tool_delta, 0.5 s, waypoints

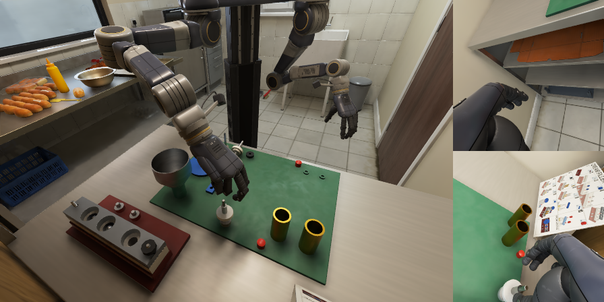R -16 370 323, -1 100 -1, 77 0 -64, 42, tips 15 18 125, 24 75 126, 7 75 125, -10 40 66, -21 39 59. L 433 488 734, -2 100 9, -26 -9 96, 96, tips 15 12 123, 21 -106 124, 4 -106 125, -13 -107 122, -28 -104 102. Base. Camera 1321, -3 63 78, 100 6 0

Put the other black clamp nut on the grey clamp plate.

R598481507499500433499t500500500i500500500m500500500r500500499l500500500 L500500500 B500500500
